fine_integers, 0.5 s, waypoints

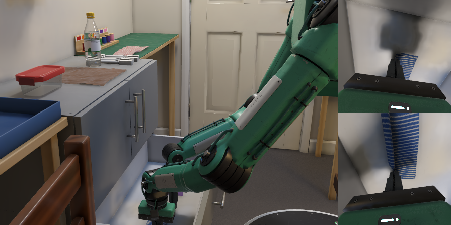R 518 -100 335, 0 0 -100, 100 0 0, 3. L 529 97 335, 0 0 -100, 100 0 0, 3. Base. Camera 250 1131 1127, 21 -92 -32, -97 -22 0
51816,-9973,33460,22183,22160,-12,261,52906,9659,33471,-22225,-22199,-5,250,0,0,0

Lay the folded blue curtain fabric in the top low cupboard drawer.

51362,-10016,33176,22209,22187,-76,1162,52512,9741,33196,-22193,-22159,121,1253,1,-6,0
